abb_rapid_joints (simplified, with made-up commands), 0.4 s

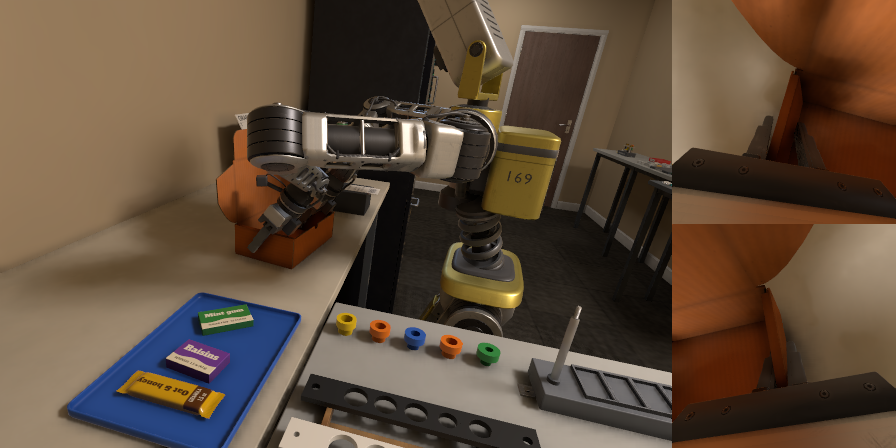R joints 93 21 -119 112 -132 70 -72, 450 -56 884, 52 -1 -85, -2 -100 0, 9. L joints 93 39 -118 120 -137 74 -84, 456 170 896, 55 14 -83, 6 -99 -13, 31. Torso joints 432. Base. Camera 7 909 1277, 31 -89 -34, -93 -36 9
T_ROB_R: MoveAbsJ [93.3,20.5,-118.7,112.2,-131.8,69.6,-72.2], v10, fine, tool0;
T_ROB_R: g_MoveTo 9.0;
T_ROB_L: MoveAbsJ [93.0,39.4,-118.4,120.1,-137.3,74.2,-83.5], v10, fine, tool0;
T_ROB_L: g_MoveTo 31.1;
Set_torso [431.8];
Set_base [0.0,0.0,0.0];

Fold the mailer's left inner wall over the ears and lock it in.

T_ROB_R: MoveAbsJ [92.2,20.3,-120.0,111.5,-134.8,69.5,-71.0], v20, fine, tool0;
T_ROB_R: g_MoveTo 0.0;
T_ROB_L: MoveAbsJ [92.7,38.9,-118.6,118.5,-136.4,74.3,-84.4], v20, fine, tool0;
T_ROB_L: g_MoveTo 17.9;
Set_torso [430.6];
